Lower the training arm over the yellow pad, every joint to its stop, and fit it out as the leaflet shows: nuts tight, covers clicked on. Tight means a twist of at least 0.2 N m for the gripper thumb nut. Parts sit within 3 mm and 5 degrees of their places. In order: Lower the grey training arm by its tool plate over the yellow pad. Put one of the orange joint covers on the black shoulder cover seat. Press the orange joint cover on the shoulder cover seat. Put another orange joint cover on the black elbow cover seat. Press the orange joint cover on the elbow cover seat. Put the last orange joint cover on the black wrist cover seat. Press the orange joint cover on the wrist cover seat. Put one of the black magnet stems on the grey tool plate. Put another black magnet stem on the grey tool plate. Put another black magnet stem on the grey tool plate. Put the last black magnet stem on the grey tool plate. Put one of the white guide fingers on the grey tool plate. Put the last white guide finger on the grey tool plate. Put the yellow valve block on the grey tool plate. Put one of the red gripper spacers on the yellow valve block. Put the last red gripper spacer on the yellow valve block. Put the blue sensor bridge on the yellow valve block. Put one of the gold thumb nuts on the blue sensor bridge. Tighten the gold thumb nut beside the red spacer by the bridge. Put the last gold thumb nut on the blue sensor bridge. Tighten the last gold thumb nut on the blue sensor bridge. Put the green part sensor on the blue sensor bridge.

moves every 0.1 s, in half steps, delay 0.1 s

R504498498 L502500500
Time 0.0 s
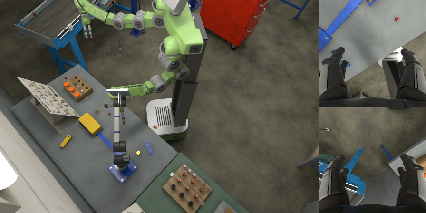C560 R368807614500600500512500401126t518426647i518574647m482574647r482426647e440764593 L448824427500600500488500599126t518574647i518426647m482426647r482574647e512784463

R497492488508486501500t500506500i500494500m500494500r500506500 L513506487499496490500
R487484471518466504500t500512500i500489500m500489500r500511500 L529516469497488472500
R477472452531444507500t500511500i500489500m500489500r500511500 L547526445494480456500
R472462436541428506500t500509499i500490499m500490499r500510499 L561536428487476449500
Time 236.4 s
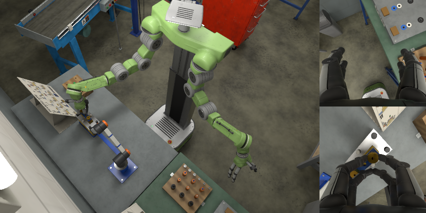C560 R384823430497600499508501600020t518483647i518519647m482506643r482494643e448772477 L633806322523587456407505463126t518574647i518426647m482426647r482574647e588784412

R491500489500614500500t501517493m500492496
R489500491500614500500
R487500493498614500500
R484500498498616500500
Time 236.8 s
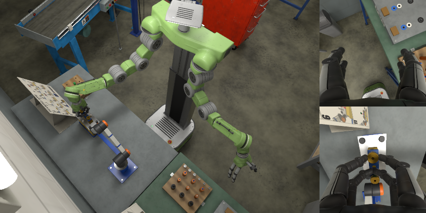C560 R382823427498600502580501560020t518483647i518519647m482506643r482494643e445772473 L633806322523587456407505463126t518574647i518426647m482426647r482574647e588784412

R484500502500614500500
R482500504500614500500
R483500508498614500500
R485500511498614500500
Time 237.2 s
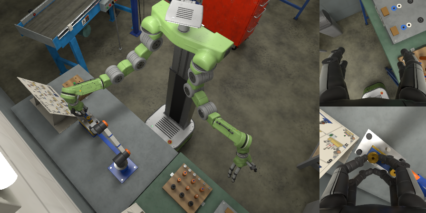C560 R379823427500600503598501478020t519483647i518519647m482506643r482494643e441771471 L633806322523587455407505463126t518574647i518426647m482426647r482574647e588784412

R487500515500616500500
R490500517500616500500
R494500519500614500500
R498500520500614500500
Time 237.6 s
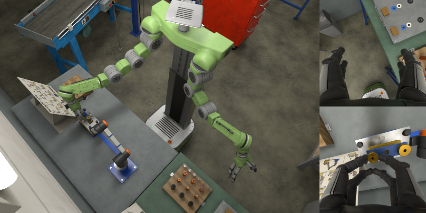C560 R376823429502600502547501412020t519483647i518519647m482506643r482494643e438771471 L633806322523587455407505463126t518574647i518426647m482426647r482574647e588784412

R500500520500614500500
R504500520500614500500
R508500519500614500500
R512500517500614500500
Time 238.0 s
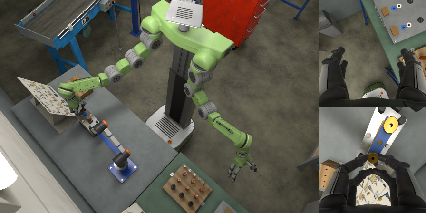C560 R376823433502600500464501407020t519483647i518519647m482506643r482494643e438775474 L633806322523587455407505463126t518574647i518426647m482426647r482574647e588784412

R513500515500614500500
R515500513500614500500
R519500508500614500500
R516500504500606500500
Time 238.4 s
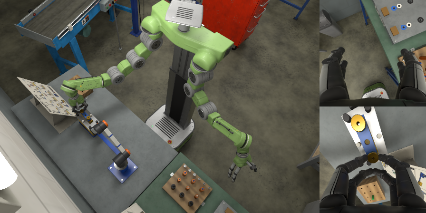C560 R379823436501600498406500467020t519483647i518519647m482506643r482494643e440781477 L633806322523587455407505463126t518574647i518426647m482426647r482574647e588784412

R510500501500566500500
R504500502500524500500
hold
hold
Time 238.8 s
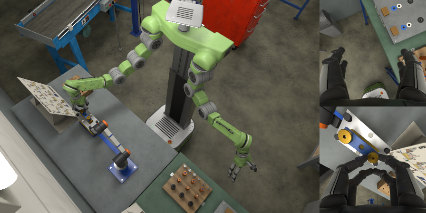C560 R380823436500600497400500507020t519483647i518519647m482506643r482494643e442784477 L633806322523587455407505463126t518574647i518426647m482426647r482574647e588784412

Rt500508497i500488496m500496498r500504498
R500500502500496498500t500501500i500500501m500499500r500501500
R498500502500490500500t500499500i500501500m500501500r500499500
R496500502500476500500t500499500i500501500m500501500r500498500
R492500501500440500500t500498500i500502500m500502500r500498500
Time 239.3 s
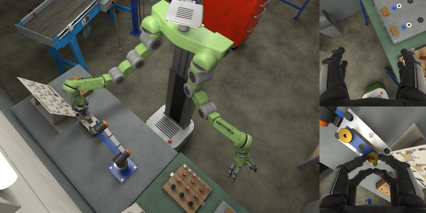C560 R380823436500600497400500501024t518481647i518521648m482507643r482493643e442784477 L633806322523587455407505463126t518574647i518426647m482426647r482574647e588784412

R486500499500404500500t500498500i500502500m500503500r500497500
R484498496500386500500t500493499i500506499m500512502r500489502
R485496493500382502500t500495499i500504499m500513502r500487502
R489496489500382502500t500497499i500501499m500512502r500488502
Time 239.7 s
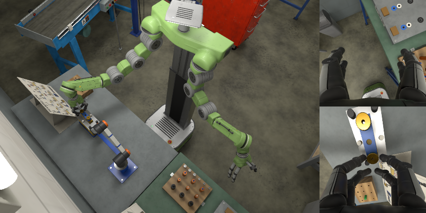C560 R377824435502600499417501444030t519478647i518524647m482511644r482489644e439779476 L633806322523587455407505463126t518574647i518426647m482426647r482574647e588784412

R493498487500384502500m500507502r500493502
R497498486498384500500r500496501
R501498486500384500500m500502501r500498501
R505496485500382502500
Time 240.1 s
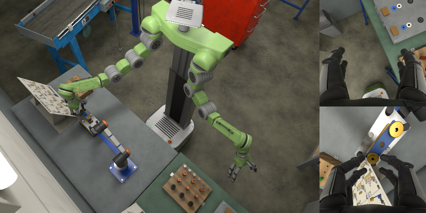C560 R375824431502600500502500400034t518475646i518525647m482523646r482477646e438774474 L633806322523587455407505463126t518574647i518426647m482426647r482574647e588784412

R507498485498382502500m500501500
R511500489498384500500r500499500
R513498491500384500500
R518498494500382500500
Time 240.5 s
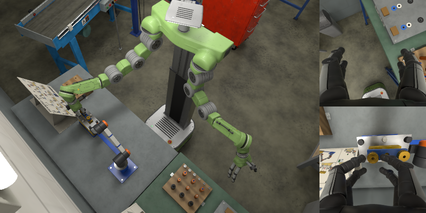C560 R377823428501600501578500438034t518475646i518525647m482524647r482476647e439772472 L633806322523587455407505463126t518574647i518426647m482426647r482574647e588784412

R520498496498382500500
R520500500498384500500
R519500506500384500500
R517498510500382500500
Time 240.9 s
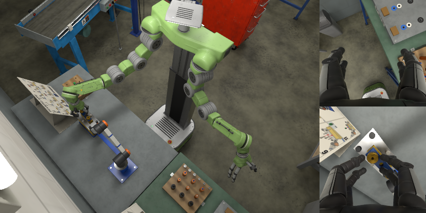C560 R380823427500600500600500510034t518475646i518525647m482524646r482475647e442773472 L633806322523587456407505463126t518574647i518426647m482426647r482574647e588784412

R515498513500382500500
R513498515500384500500
R510500519500384500500
R506500520500384498500
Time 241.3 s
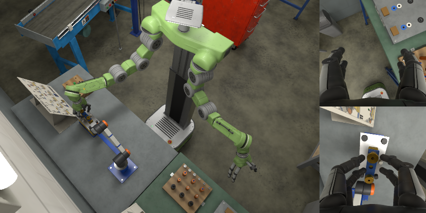C560 R384823429499600500546501589034t518475646i518525647m482524646r482475647e445773474 L633806322523587456407505463126t518574647i518426647m482426647r482574647e588784412

R502498520500382498500
R498498520500382500500
R496500520500384500500
R494498517500394500500
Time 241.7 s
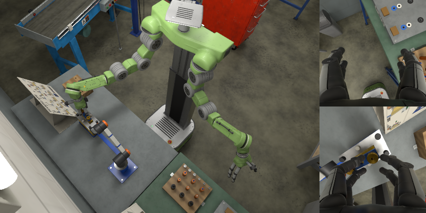C560 R384823433500600500461500592034t518475646i518525647m482524646r482475647e447771477 L633806322523587455407505463126t518574647i518426647m482426647r482574647e588784412

R491498513500412500500e494472505 Le500502498
R495498509500448500500
hold
hold
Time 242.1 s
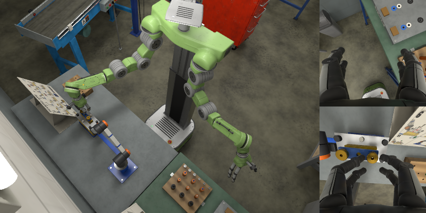C560 R382823435500600500420500560034t518475646i518525647m482524646r482475647e446766478 L633806322523587455407505463126t518574647i518426647m482426647r482574647e588784412

hold
R498500504500488500500t500502500i500497500m500497500r500503500
R499500506500478500500t500507500i500492500m500492500r500508500
R498498504500484500500t500511500i500488500m500489500r500512500
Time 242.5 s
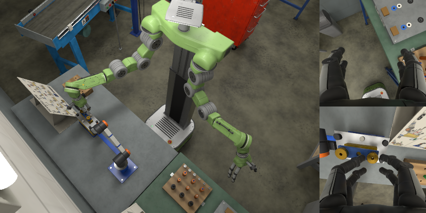C560 R382823435500600500416500555031t518476646i518523647m482523646r482477647e446766478 L633806322523587455407505463126t518574647i518426647m482426647r482574647e588784412

Rt500503501i500498500m500499500r500501500
Rt500503498i500493497m500495497r500505497
R502500502500508500500t500508496i500486494m500489495r500511495
R506500497500546500500t500513495i500480492m500483493r500517493
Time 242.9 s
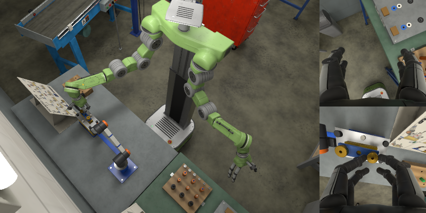C560 R382823435500600500414500552023t519480646i518519647m482515645r482485645e446765478 L633806322523587455407505463126t518574647i518426647m482426647r482574647e588784412

R509498493500586500500t500512495m500487495r500512495
R511498489500606500500t500514495i500480492m500491497r500509497
R509498487500610500500
R505498485500610500500
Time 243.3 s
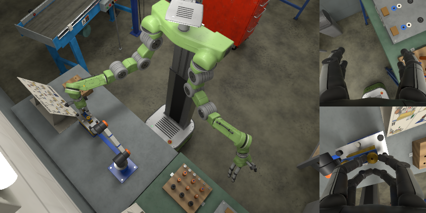C560 R384823433500600500462500592021t518481646i518518646m482506642r482494642e447768477 L633806322523587455407505463126t518574647i518426647m482426647r482574647e588784412

R501498486500610500500
R499498486500612500500
R495498486500612502500
R491498489500610502500
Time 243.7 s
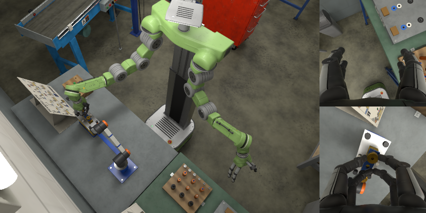C560 R384823429500600500543500590020t518482646i518518646m482506642r482494643e446771475 L633806322523587455407505463126t518574647i518426647m482426647r482574647e588784412

R489498491498610500500
R485498495498610500500
R484498498500610500500
R484498502500610500500
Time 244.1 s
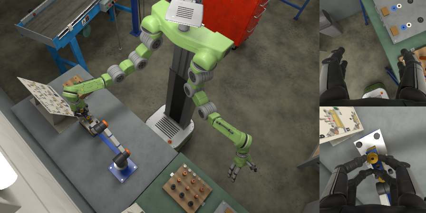C560 R381823427500600500595500530020t518482646i518518646m482506642r482494643e443772473 L633806322523587455407505463126t518574647i518426647m482426647r482574647e588784412

R484498504500612500500
R485498507500612500500
R485498511500610500500
R487498513500610500500
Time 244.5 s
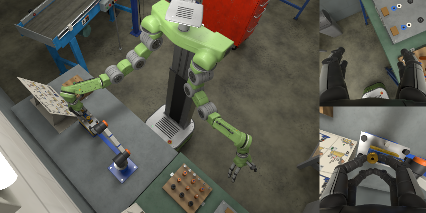C560 R378823427500600500586500449020t518482646i518518646m482506642r482494643e440772472 L633806322523587455407505463126t518574647i518426647m482426647r482574647e588784412

R490498517500610500500
R494498519500610500500
R496498518500610500500
R500498520500610500500
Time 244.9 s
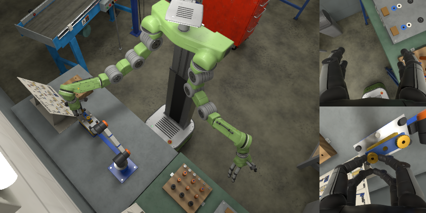C560 R375823430500600500521500402020t518482646i518518646m482506643r482494643e439773473 L633806322523587455407505463126t518574647i518426647m482426647r482574647e588784412

R504498520500612500500
R508498519500612500500
R510498517500610500500
R513498515500610500500
